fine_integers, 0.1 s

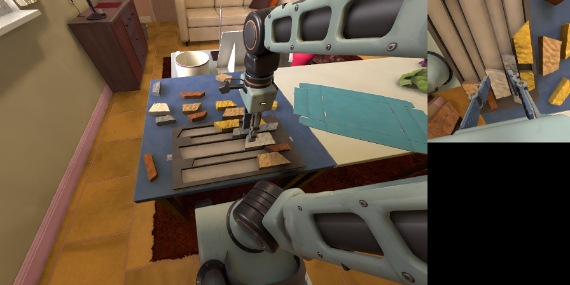R 288 -55 881, -1 -9 -100, 100 -3 -1, 49. Base. Camera -8 122 1253, 58 -10 -81, -18 -98 0
28775,-5523,88130,22098,21521,-1065,4876,0,0,0

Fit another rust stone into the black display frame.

34630,-2921,88030,22322,21354,-776,4873,-4,-1,0
